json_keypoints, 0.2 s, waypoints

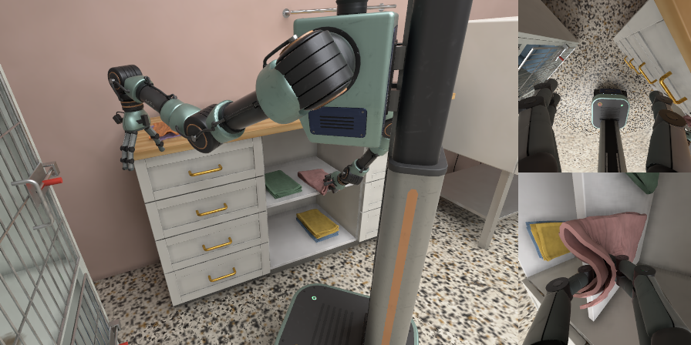R 203 -613 510, 55 -61 -57, 45 -36 82, 2, tips 0 -13 146, 12 6 147, -12 6 147. L 639 92 909, 0 0 -100, 0 -100 0, 126, tips 0 75 145, 12 -74 147, -12 -74 147. Camera -54 730 1249, 39 -81 -44, -91 -40 -7
{"right": {"points": [137.8, -539.6, 578.3, 198.5, -609.1, 500.7, 208.4, -617.0, 518.7], "thumb": [0.0, -13.2, 146.1], "index": [11.5, 5.6, 147.0], "middle": [-11.5, 6.1, 146.7]}, "left": {"points": [639.5, 91.7, 1028.7, 639.3, 18.9, 908.5, 639.2, 165.0, 908.8], "thumb": [0.0, 75.1, 145.4], "index": [11.5, -74.1, 146.5], "middle": [-11.5, -74.1, 146.5]}}

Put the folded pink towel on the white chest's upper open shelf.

{"right": {"points": [138.0, -539.7, 577.9, 199.4, -609.5, 501.3, 208.3, -616.7, 517.6], "thumb": [0.0, 14.9, 129.4], "index": [11.5, -15.4, 135.0], "middle": [-11.5, -13.9, 135.7]}, "left": {"points": [638.6, 91.9, 1029.3, 638.6, 18.9, 909.2, 638.5, 165.0, 909.3]}}
